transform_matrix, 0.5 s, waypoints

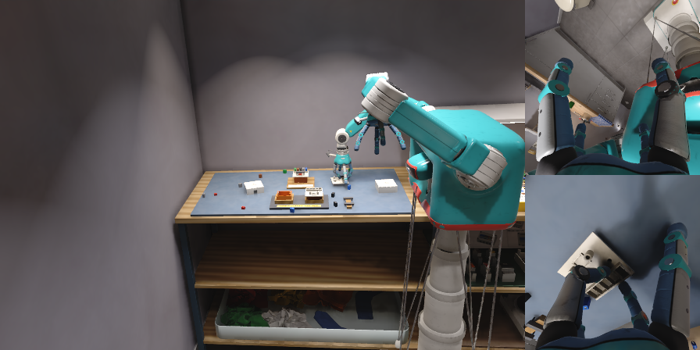R 344 -627 43, -1 1 -100, -99 -12 1, 22, tips 0 -13 122, 88 0 115, 0 22 124, -87 0 116. L 272 59 425, 1 50 -87, -1 -87 -50, 126, tips 0 73 123, 73 0 123, 0 -73 123, -73 0 123. Base. Camera 476 1368 864, 13 -92 -37, -99 -11 -7
right matrix: 0.116 -0.993 -0.010 0.344 -0.993 -0.116 0.006 -0.627 -0.007 0.009 -1.000 0.043; gripper: 0.022; thumb: 0.000 -0.013 0.122; index: 0.088 0.000 0.115; middle: 0.000 0.022 0.124; ring: -0.087 0.000 0.116
left matrix: 1.000 -0.008 0.007 0.272 -0.010 -0.868 0.496 0.059 0.002 -0.496 -0.868 0.425; gripper: 0.126; thumb: 0.000 0.073 0.123; index: 0.073 0.000 0.123; middle: 0.000 -0.073 0.123; ring: -0.073 0.000 0.123
base: 0.000 0.000 0.000

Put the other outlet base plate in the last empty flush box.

right matrix: 0.730 -0.684 -0.010 0.304 -0.684 -0.730 0.007 -0.538 -0.013 0.002 -1.000 0.088; gripper: 0.007; thumb: 0.000 -0.004 0.117; index: 0.078 0.000 0.121; middle: 0.000 0.003 0.115; ring: -0.085 0.000 0.117
left matrix: 1.000 -0.008 0.007 0.272 -0.010 -0.868 0.496 0.060 0.003 -0.496 -0.868 0.426
